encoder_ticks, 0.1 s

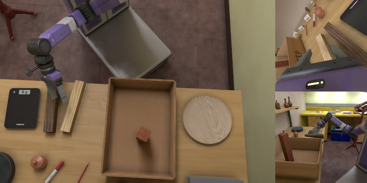R joints 133 50 -55 93 -108 81 13, 398 -623 898, 64 -32 -70, -76 -40 -51, 80. Torso joints 352. Camera 818 -466 1925, -20 15 -97, 62 78 -1
3561,2618,1424,3109,818,2966,2191,80,352

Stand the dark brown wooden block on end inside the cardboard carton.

3584,2617,1410,3093,799,2941,2066,80,352
